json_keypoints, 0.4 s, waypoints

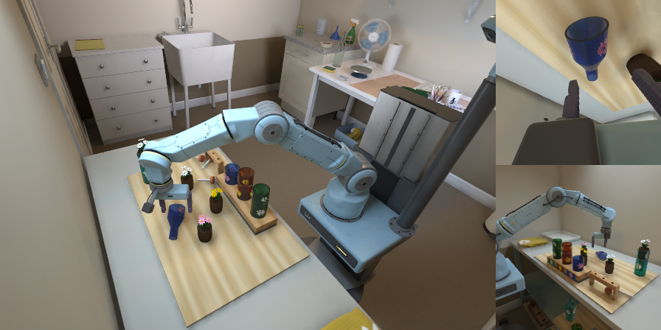R 681 -212 102, 4 8 -100, -88 47 0, 72. Base. Camera 790 405 762, -44 -65 -62, -85 52 6
{"arm": {"points": [676.8, -221.5, 221.5, 722.0, -233.7, 101.8, 641.0, -190.2, 102.1]}, "base": [0.0, 0.0, 0.000]}

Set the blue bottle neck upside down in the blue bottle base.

{"arm": {"points": [632.5, -315.4, 202.6, 701.7, -281.9, 99.6, 620.3, -239.1, 99.9]}, "base": [0.0, 0.1, 0.000]}
